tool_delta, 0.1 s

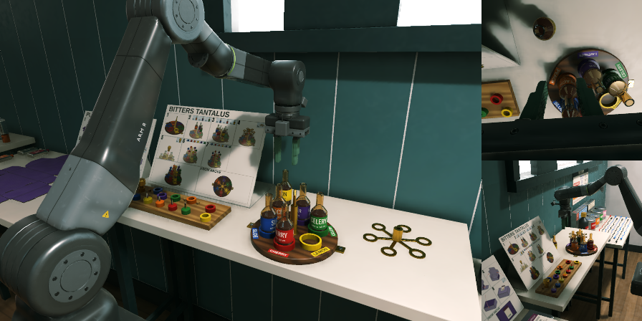R 118 317 857, 0 100 0, 87 0 -50, 38. Base. Camera 494, -1 35 94, 100 2 0

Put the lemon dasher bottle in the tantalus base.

R545481509500501500500 B500500500
